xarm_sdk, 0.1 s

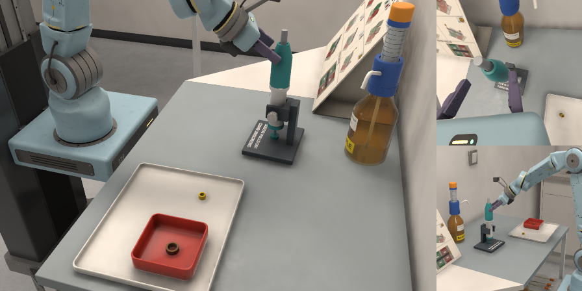R 562 -78 221, 73 25 -64, 32 -95 0, 72. Camera 664 -800 544, -22 78 -59, 96 28 0
arm.set_servo_cartesian([562.2, -78.1, 221.5, 180.0, -50.4, 18.7])
arm.set_gripper_position(850)

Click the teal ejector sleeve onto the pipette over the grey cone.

arm.set_servo_cartesian([535.5, -90.0, 256.5, 180.0, -50.4, 18.7])
